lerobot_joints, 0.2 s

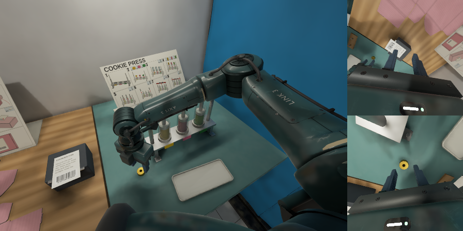R joints 93 13 -109 101 -91 72 -48, 389 1 56, -1 0 -100, -71 -70 1, 44. L joints 116 62 -95 100 -75 105 -16, 433 324 294, 0 0 -100, 82 57 0, 39. Torso joints 376. Base. Head -19 41. Camera 109 -27 512, 71 -25 -66, -33 -95 0
{"right_j1.pos": 92.6, "right_j2.pos": 13.4, "right_j3.pos": -108.7, "right_j4.pos": 100.8, "right_j5.pos": -90.6, "right_j6.pos": 71.8, "right_j7.pos": -47.6, "right_grip.pos": 40, "left_j1.pos": 115.6, "left_j2.pos": 62.0, "left_j3.pos": -95.2, "left_j4.pos": 100.2, "left_j5.pos": -74.9, "left_j6.pos": 104.7, "left_j7.pos": -15.5, "left_grip.pos": 36, "t1.pos": 376.4, "forward.pos": 0.0, "left.pos": 0.0, "turn_left.pos": 0.0, "pan.pos": -19.0, "tilt.pos": 41.3}

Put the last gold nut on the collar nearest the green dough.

{"right_j1.pos": 90.8, "right_j2.pos": 12.5, "right_j3.pos": -109.9, "right_j4.pos": 99.4, "right_j5.pos": -92.5, "right_j6.pos": 70.3, "right_j7.pos": -47.6, "right_grip.pos": 40, "left_j1.pos": 116.0, "left_j2.pos": 63.7, "left_j3.pos": -95.4, "left_j4.pos": 99.4, "left_j5.pos": -75.5, "left_j6.pos": 105.6, "left_j7.pos": -10.5, "left_grip.pos": 36, "t1.pos": 376.7, "forward.pos": 0.0, "left.pos": -0.2, "turn_left.pos": 0.0, "pan.pos": -19.2, "tilt.pos": 41.3}
